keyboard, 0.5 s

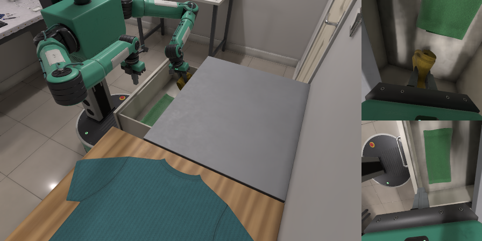R -229 710 885, -1 100 0, 88 1 -47, 0. L 16 846 1074, 28 96 5, -84 22 49, 17. Base. Camera 1531, 0 75 66, 100 0 0

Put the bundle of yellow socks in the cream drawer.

L> a35 f53 w19 i6 q2 j12 x4
